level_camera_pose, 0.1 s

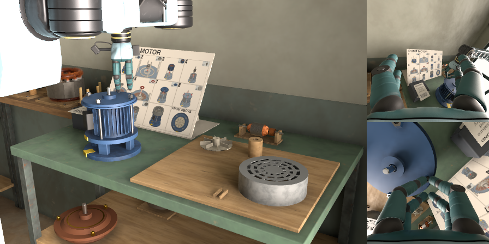R -188 281 1205, 0 100 0, -8 0 100, 2, tips 18 -9 132, 19 9 131, -19 9 131, -19 -8 131. L -516 68 1336, 93 7 35, 36 -31 -88, 112, tips 19 66 131, 19 -66 131, -19 -66 131, -19 66 131. Base. Camera 472, 0 32 95, 100 1 0
R453570551500600500492500600002t500500500i500500500m500500500r500500500 L371517584593507535536469412112t500500500i500500500m500500500r500500500 B500500500

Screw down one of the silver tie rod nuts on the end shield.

R453571550500600500516500599000t500504498i500495498m500495498r500504498
